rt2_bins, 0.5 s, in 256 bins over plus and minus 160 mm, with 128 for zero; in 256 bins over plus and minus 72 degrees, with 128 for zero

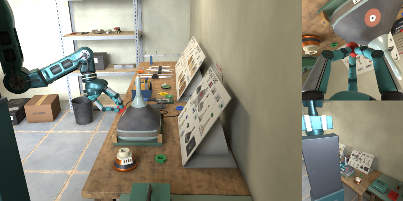R 261 -326 917, 26 -66 -71, 67 -41 62, 9, tips 0 -12 152, 12 7 152, -12 7 152. Base. Camera -634 -834 1332, 87 35 -36, 37 -93 -3

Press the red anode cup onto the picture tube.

0 171 186 119 135 96 91 255 128 128 128 128 128 128 128 128 128 128 128 128
